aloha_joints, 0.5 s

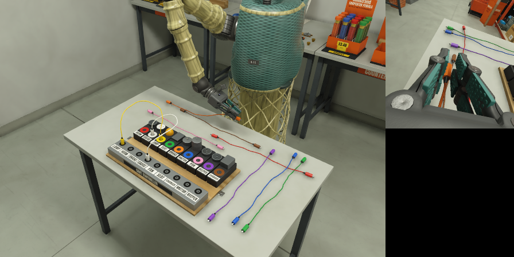R joints 129 13 10 139 108 -54 -15, 498 8 122, 21 90 -39, 97 -22 0, 14. Torso joints 692. Base. Camera 1792 375 1034, -72 -34 -60, -41 91 -1
[2.254, 0.230, 0.174, 2.434, 1.885, -0.938, -0.262, 0.13, 0.692, 0.000, 0.000, 0.000]

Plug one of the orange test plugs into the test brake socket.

[2.572, 0.128, 0.187, 2.401, 2.068, -0.514, 0.100, 0.00, 0.693, 0.000, 0.000, 0.000]
